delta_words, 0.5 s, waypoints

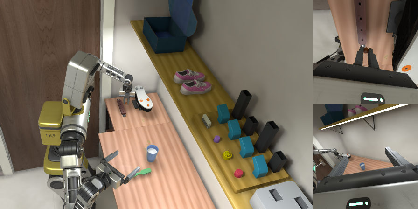R 12 1014 760, 62 7 78, 79 -2 -62, 110. L -24 1441 1601, 0 100 0, 100 0 7, 14. Base. Camera 2315, 9 66 74, 99 -14 0

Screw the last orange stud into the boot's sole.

R right 0 L right 71 up 76 away 2 ccw 41 close 14
